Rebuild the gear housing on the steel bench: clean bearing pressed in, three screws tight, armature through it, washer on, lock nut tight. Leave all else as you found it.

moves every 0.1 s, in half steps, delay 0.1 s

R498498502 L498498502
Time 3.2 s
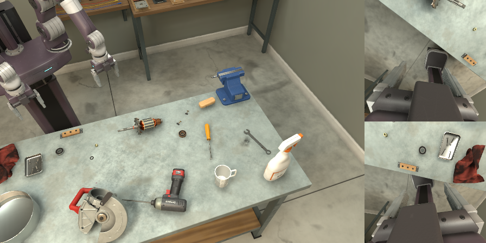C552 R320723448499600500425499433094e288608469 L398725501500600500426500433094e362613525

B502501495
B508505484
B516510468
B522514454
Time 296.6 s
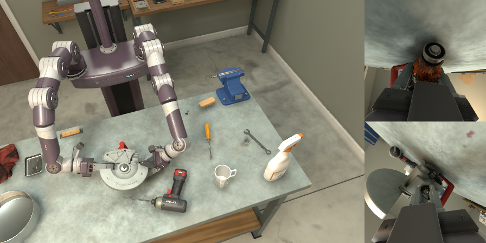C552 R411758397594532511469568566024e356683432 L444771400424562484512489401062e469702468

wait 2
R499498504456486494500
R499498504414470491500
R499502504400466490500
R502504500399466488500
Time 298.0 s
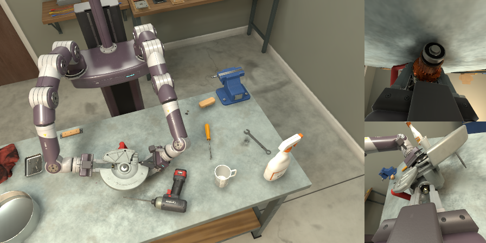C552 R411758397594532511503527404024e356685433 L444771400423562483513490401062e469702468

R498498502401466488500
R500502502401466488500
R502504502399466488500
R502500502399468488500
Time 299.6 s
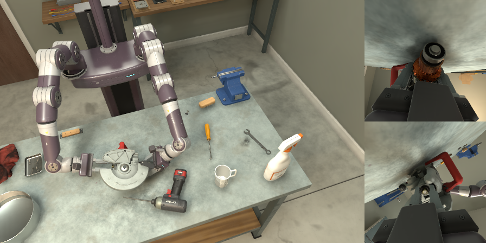C552 R411758397594533511499470596019e356688438 L444771400423562483513490401062e469702468

hold
hold
hold
R502498502500500500481
hold
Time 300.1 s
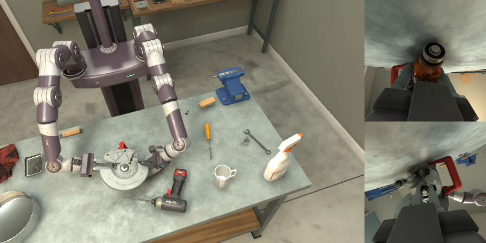C552 R411758397594533511496478598019e356689439 L444771400423562483513490401062e469702468

hold
R501498504
R501498504524508502500
R501498504564520507500
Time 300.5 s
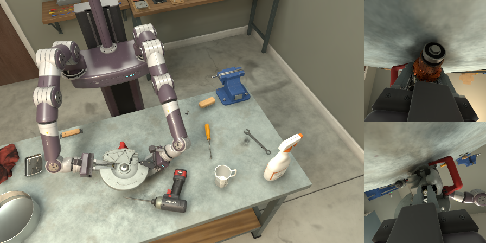C552 R411758397594533511497476597013e356689438 L444771400423562484512490401062e469703468

R501498504590530510500
R502498502597534513500
R500498502599534514500
R500500502599534514500
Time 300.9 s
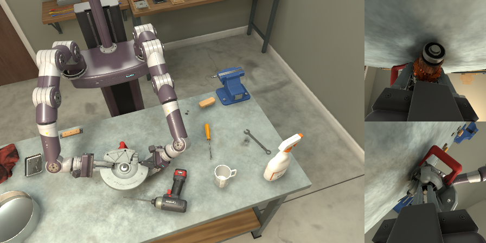C552 R411758398594532511517428567013e356687437 L444771400423562484512490401062e469703468

R500500502599534514500
R500500502599534514500
R500500502599534516500
R500502502599534516500
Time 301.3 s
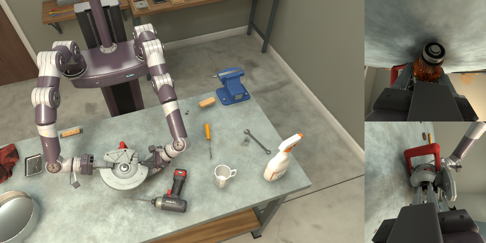C552 R411758398594531511532406493013e356687435 L444771400424562484512490401062e469703468

R500502502601534514500
R500502502599534516500
R500502502599532516500
R500502502599532514500
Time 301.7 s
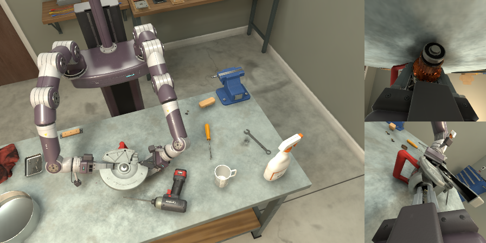C552 R411758397594532511528441424013e356685434 L444771400424563484512490401062e469702468

R500502502599534516500
R499502504599534516500
R499502504601534514500
R499502504599532514500
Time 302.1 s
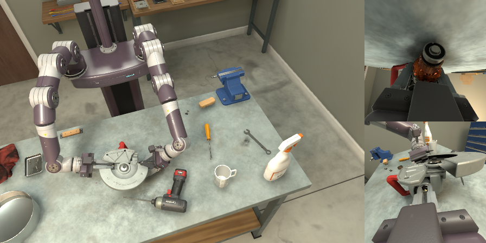C552 R411758397594532511507513401013e356684433 L444771400424562484512490401062e469702468

R499502504599532514500
R499502506599534514500
R499502506599534514500
R499502506601534514500
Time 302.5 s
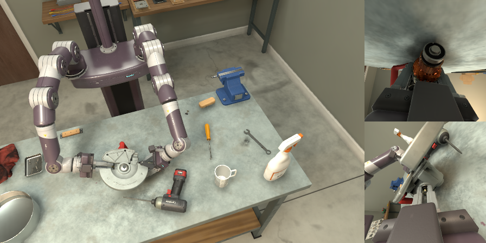C552 R411758397594532511481577439013e356684433 L444771400423562484512490401062e469703468

R499500506601532514500
R499500506599532514500
R499500506599532514500
R497500506599534514500
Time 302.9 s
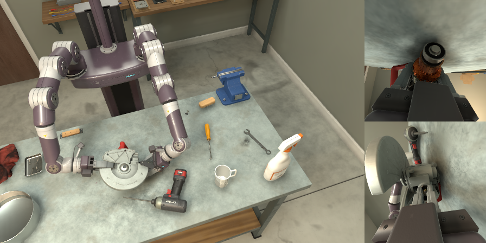C552 R411758397594532511467593515013e356684432 L444771400423562484512490401062e469703468

R499500506575526511500
R499500506535512506500
R497498506510502502511
R495498505
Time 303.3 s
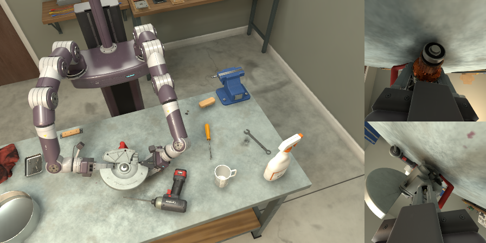C552 R411758397594532510469569565013e356683432 L444771400423562484512489401062e469703468

hold
R497498504
hold
hold
hold
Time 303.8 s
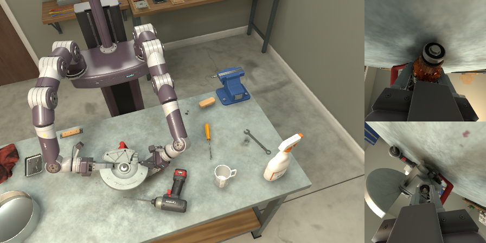C552 R411758397594532511469569566024e356683432 L444771400423562484512489401062e469703468

hold
R500498502458486496500
R500498502414472491500
R500500502401466488500
R502502500401466488500
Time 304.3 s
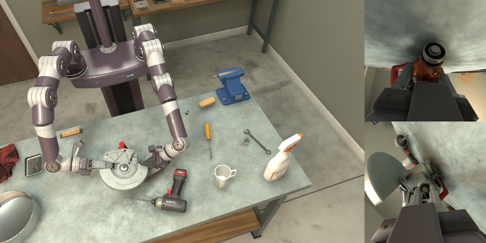C552 R410758398594533511466592518024e356683432 L444771400424563484513489401062e469702468

R502500500401466488500
R500496502401466486500
R499498504401466486500
R500498502401466488500
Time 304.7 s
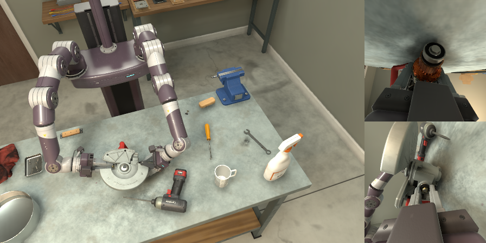C552 R411758397594532511480580443024e356684433 L444771400423562484513490401062e469703468

R500498502399466488500
R500498502401466488500
R500498502401468488500
R500498502399466488500
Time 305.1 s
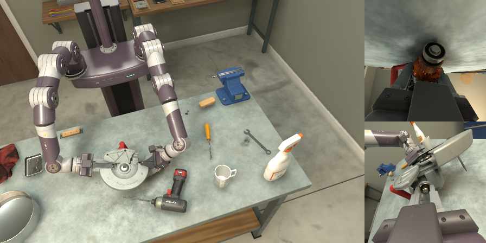C552 R411758397594533511506517402024e356684433 L444771400423562484513490401062e469703468

R500498502401466488500
R500502502402468489500
R502502500401466486500
R502498500401466486500
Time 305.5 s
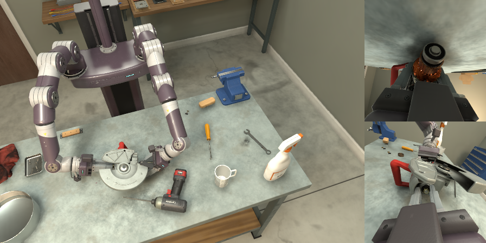C552 R411758397594533511526453416024e356685434 L444771400423562484513490401062e469702468

R499498504401468488500
R499498504401468488500
R500500502401466488500
R502502498401466488500
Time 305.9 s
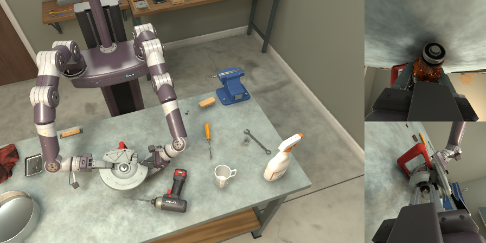C552 R410758398594532511534408480024e356685435 L444771400424563483513489401062e469702468

R502500500401466488500
R499498504401466486500
R500496502401466486500
R500498502401468486500
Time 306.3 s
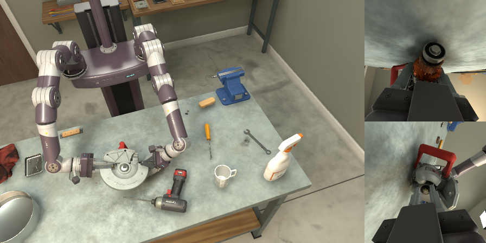C552 R411758397594533511521420556024e356687437 L444771400423562484513490401062e469702468

R500498502399466486500
R500496502407468487495
R502498502444482494500
R504500503482494499500
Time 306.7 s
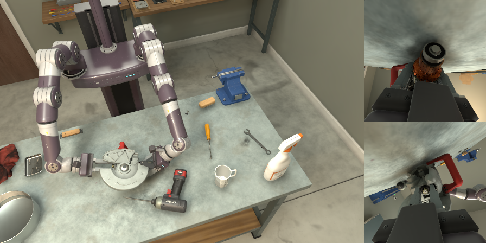C552 R411758397594532511497475597019e356689438 L444771400423562484513490401062e469702468

hold
hold
hold
R500498502500500500481
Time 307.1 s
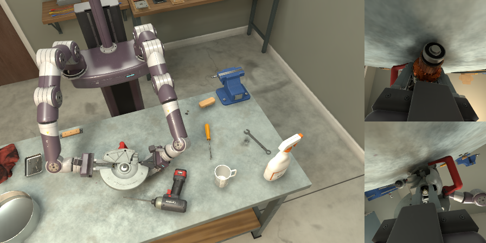C552 R411758397594533511496478597019e356689439 L444771400423562484513490401062e469702468

hold
hold
hold
R499498504522508502500
R499498504564522507500
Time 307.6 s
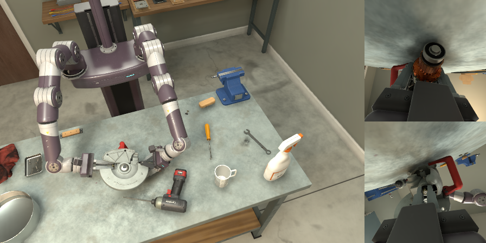C552 R411758397594533511497476597013e356689439 L444771400423562484513490401062e469702468

R500498502592532510500
R500498502597534513500
R500498502597534513500
R500500502597534513500
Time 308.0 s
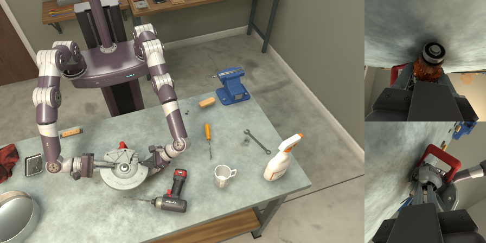C552 R411758397594532511520422559013e356688437 L444771400423562484512490401062e469703468

R500500502599534514500
R500500502599534514500
R500500502599534514500
R500500502599534516500
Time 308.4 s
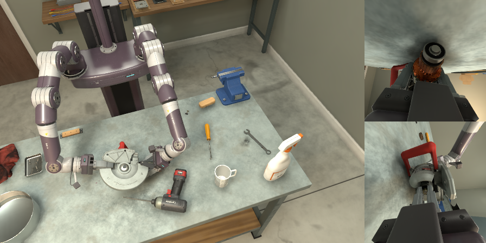C552 R411758397594531511533407484013e356687435 L444771400424562484512490401062e469703468

R500500502599534516500
R500500502599532514500
R500502502599532514500
R500502502599534514500
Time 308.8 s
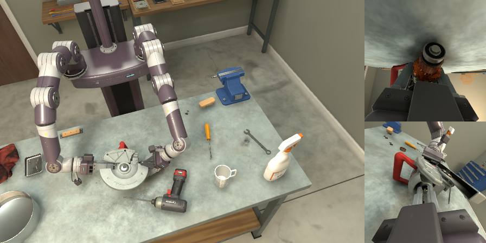C552 R411758397594531511524458413013e356685434 L444771400424563484512490401062e469702468

R500502502599534516500
R500500502601532516500
R500500502601534514500
R499500504601534514500
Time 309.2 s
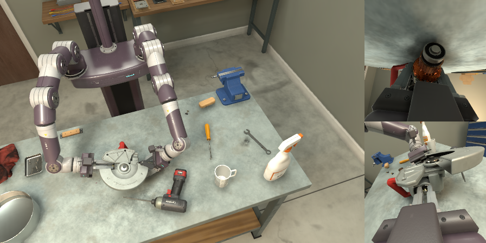C552 R411758397594532511504523403013e356685433 L444771400423562484512490401062e469702468

R499502504599534514500
R499500504599534514500
R499500504599534514500
R499500504599534514500
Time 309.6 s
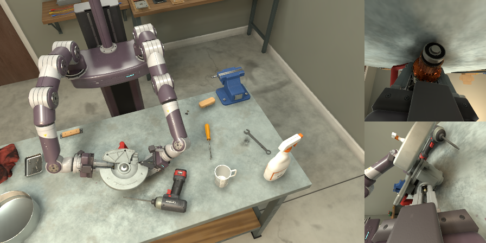C552 R412758397594532511476586456013e356684432 L444771400423562484512490401062e469703468

R499500504599534514500
R499500504601534514500
R499500504599532514500
R499500504599534514500
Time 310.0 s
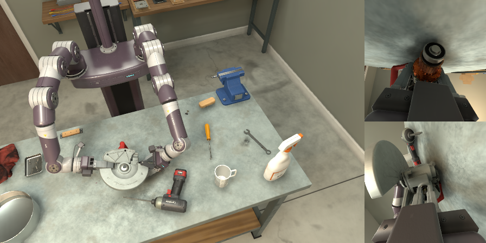C552 R412758397594532511466591524013e356683432 L444771400423562484512490401062e469703468

R499500504576526510500
R499500504538512505500
R497500504510502502511
R495498503502500502500
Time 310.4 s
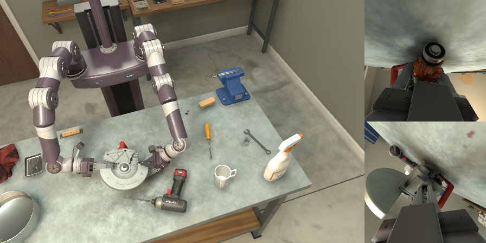C552 R411758397594532511469569565018e356684432 L444771400423562484512490401062e469703468

hold
hold
hold
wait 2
R500498502456486494500
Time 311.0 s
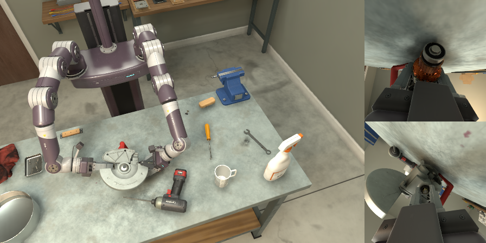C552 R411758397594532511468568566024e356683432 L444771400423562484512489401062e469703468

R500498502415472489500
R500500502402468489500
R502502500401466488500
R504500501399466488500
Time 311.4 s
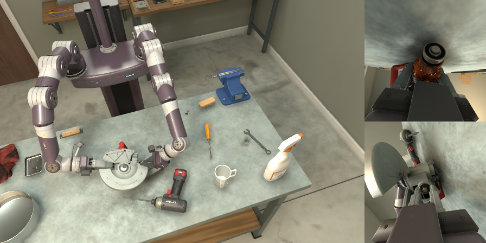C552 R411758397594532511468595499024e356684432 L444771400423562484513490401062e469703468

R500496502399466488500
R498496502399466488500
R500498502401468488500
R500498502402468489500
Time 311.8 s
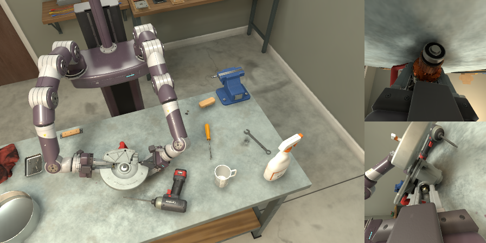C552 R411758397594532511483573434024e356684433 L444771400423562484513490401062e469703468

R500498502401466488500
R500498502401466488500
R500498502401466488500
R500498502402466489500
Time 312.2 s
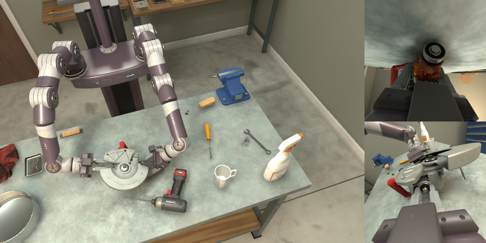C552 R411758397594533511509507401024e356684433 L444771400423562484513490401062e469703468

R499500504402468489500
R502498502403468487500
R500498502401466486500
R500498502399466488500
